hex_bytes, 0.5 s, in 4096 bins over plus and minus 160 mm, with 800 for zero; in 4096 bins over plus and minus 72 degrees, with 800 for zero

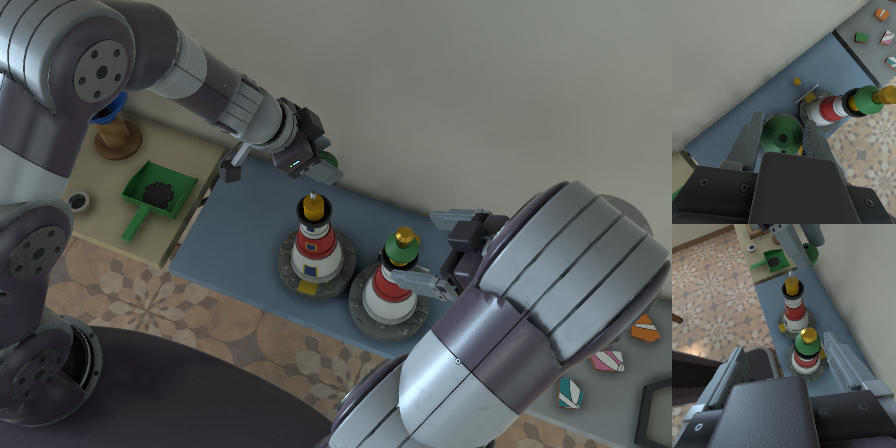R 118 734 334, -61 69 40, 55 1 83, 92. L -12 781 503, 51 85 17, 32 0 -95, 48. Base. Camera 1098, 0 89 45, 100 0 0

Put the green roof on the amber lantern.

80080080080080080005F7028FE7B288B7FA71F9DC800800800
